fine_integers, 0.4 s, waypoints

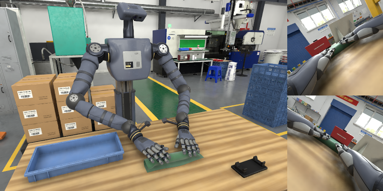R 605 -57 783, 51 23 -83, 82 16 55, 29, tips 55 104 74, 27 143 97, 4 153 103, -18 146 97, -41 126 80. L 611 70 782, 45 -32 -83, -78 31 -54, 30, tips 55 -104 75, 27 -144 96, 5 -153 102, -17 -145 96, -40 -123 85. Base. Camera 1129 -337 1310, -87 36 -33, 38 93 0
60476,-5709,78255,17256,21669,7538,2892,5507,10388,7415,2687,14305,9717,433,15254,10254,-1794,14571,9654,-4068,12574,7998,61061,7030,78180,-15377,23605,-7913,2970,5504,-10413,7453,2681,-14421,9572,450,-15345,10177,-1708,-14536,9646,-3997,-12283,8508,0,0,0

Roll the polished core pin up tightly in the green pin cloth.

64221,-5884,77732,17404,21825,7435,2772,5590,10390,7436,2698,14237,9796,436,15299,10199,-1794,14037,10298,-3967,12366,8353,64901,6981,77725,-15523,23696,-7793,2883,5596,-10399,7447,2674,-14233,9779,440,-15321,10219,-1806,-14145,10149,-3966,-12259,8464,1,1,2
